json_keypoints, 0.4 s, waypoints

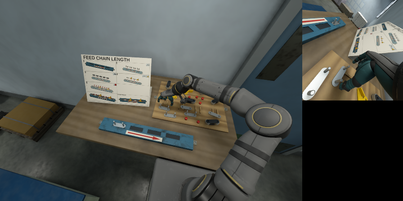R 482 198 929, 0 0 -100, 11 99 0, 47, tips 13 -1 104, 12 80 105, 5 37 62. Base. Head 13 50. Camera 15 176 1504, 62 14 -77, 23 -97 0
{"arm": {"points": [482.1, 198.1, 1048.7, 478.7, 164.9, 928.7, 485.7, 231.1, 928.7], "thumb": [12.7, -1.0, 104.5], "index": [12.3, 79.7, 105.4], "middle": [5.1, 36.6, 62.4]}, "base": [0.0, 0.0, 0.000], "head": [0.229, 0.877]}

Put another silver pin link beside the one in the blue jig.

{"arm": {"points": [482.5, 198.4, 1022.6, 478.3, 165.7, 902.6, 485.4, 231.7, 902.7], "thumb": [12.7, 0.5, 104.5], "index": [12.4, 79.4, 105.4], "middle": [5.2, 36.7, 61.9]}, "base": [0.1, 0.0, 0.000]}
